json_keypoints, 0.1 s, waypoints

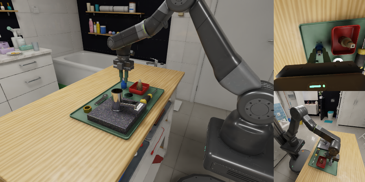R 667 -132 60, 0 0 -100, -100 0 0, 20. Base. Camera 240 570 419, 38 -80 -47, -89 -45 3
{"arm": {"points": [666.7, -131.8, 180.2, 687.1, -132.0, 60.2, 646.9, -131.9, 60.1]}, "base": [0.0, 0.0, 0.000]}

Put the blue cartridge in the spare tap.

{"arm": {"points": [667.5, -132.0, 220.2, 677.3, -131.8, 100.2, 657.2, -131.8, 100.2]}}
